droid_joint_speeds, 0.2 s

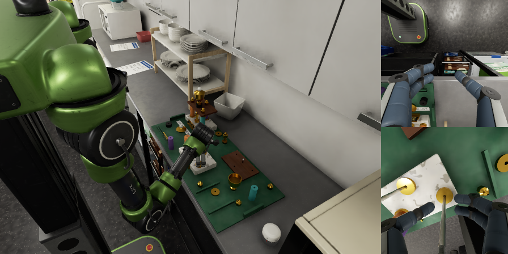R joints -26 2 110 26 -80 142, 456 19 1072, 1 2 -100, -39 -92 -2, 33, tips 0 -26 130, 12 25 130, -12 24 131. L joints 54 -12 138 -20 -91 -155, 242 501 1143, 0 0 -100, 9 100 0, 40, tips 0 29 145, 12 -28 146, -12 -28 147. Torso joints 827. Base. Camera 82 -623 1856, 36 70 -62, 89 -46 -1

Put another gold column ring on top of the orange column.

[0.01, 0.15, 0.30, 0.04, -0.42, 0.17, 0.74, 0.000, 0.000, 0.000, 0.000, 0.000, 0.000, 0.000, 0.000, 0.000, 0.00, 0.00, 0.00, 0.00, 0.00, 0.00, 0.68, 0.000, 0.000, 0.000, 0.000, 0.000, 0.000, 0.000, 0.000, 0.000, 0.000, 0.000, 0.000, 0.00]
